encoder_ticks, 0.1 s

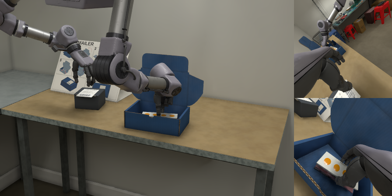R joints -29 8 103 -144 47 129, 269 -135 857, 0 -1 -100, 79 61 0, 45, tips 15 17 124, 23 77 125, 5 77 125, -12 43 56, -28 40 51. L joints -49 38 122 -114 55 101, 120 192 956, 0 -1 -100, -17 99 -1, 66, tips 15 -7 125, 24 -87 125, 5 -87 126, -11 -40 66, -27 -38 59. Torso joints 627. Base. Camera -804 -1121 1415, 67 67 -32, 71 -71 1
1717,2139,3224,410,2579,3516,45,15,17,124,23,77,125,5,77,125,-12,43,56,-28,40,51,1489,2484,3440,750,2671,3193,66,15,-7,125,24,-87,125,5,-87,126,-11,-40,66,-27,-38,59,627,0,0,2048

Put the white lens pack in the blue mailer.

1722,2135,3194,423,2559,3494,30,16,31,122,23,71,124,5,68,123,-12,42,56,-28,41,51,1489,2483,3440,751,2671,3192,66,15,-7,125,24,-87,125,5,-87,126,-11,-40,66,-27,-38,59,627,0,0,2048
